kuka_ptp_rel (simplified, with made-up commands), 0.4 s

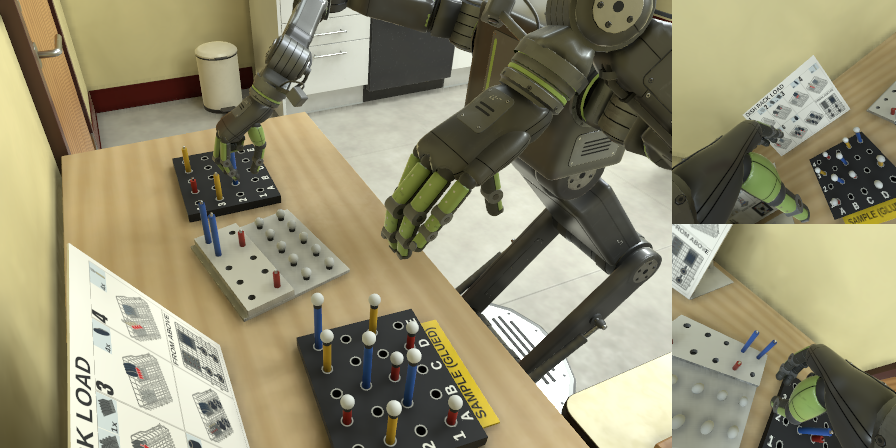R joints 104 37 -109 98 -115 62 -111, 574 -146 140, -1 0 -100, 100 1 -1, 23, tips 15 28 124, 23 66 125, 7 66 125, -10 40 66, -22 39 60. L joints 104 67 -64 98 -98 96 -152, 477 370 359, 0 0 -100, -100 0 0, 96, tips 15 12 123, 21 -106 124, 4 -106 125, -13 -107 122, -28 -104 102. Torso joints 373. Base. Camera 736 717 678, -30 -73 -61, -93 38 0

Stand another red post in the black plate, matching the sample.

R: PTP_REL {A1 -3.59, A2 -14.57, A3 1.45, A4 -6.67, A5 -2.36, A6 3.24, A7 8.40}
R: GRIP(22.8)
L: PTP_REL {A1 0.03, A2 0.02, A3 0.01, A4 0.07, A5 0.01, A6 0.03, A7 0.05}
